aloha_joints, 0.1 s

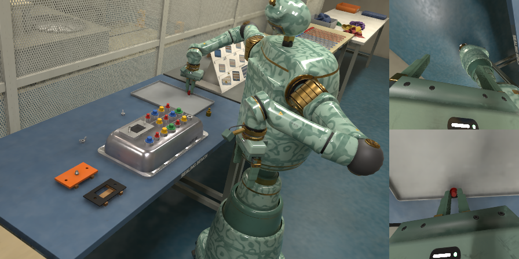R joints 88 108 -113 104 -115 71 -78, 229 -588 32, -1 0 -100, 83 -56 -1, 16. L joints 136 94 -121 136 136 -122 85, 294 382 211, 0 0 -100, 0 -100 0, 110. Torso joints 367. Base. Camera 729 1237 839, -26 -84 -48, -97 21 15
[2.369, 1.648, -2.116, 2.377, 2.379, -2.124, 1.481, 1.00, 1.530, 1.885, -1.965, 1.821, -2.014, 1.245, -1.365, 0.15, 0.367, 0.000, 0.000, 0.000]

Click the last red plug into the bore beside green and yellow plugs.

[2.369, 1.648, -2.116, 2.376, 2.379, -2.124, 1.481, 1.00, 1.528, 1.875, -1.982, 1.812, -2.007, 1.221, -1.355, 0.15, 0.367, 0.000, 0.000, 0.000]
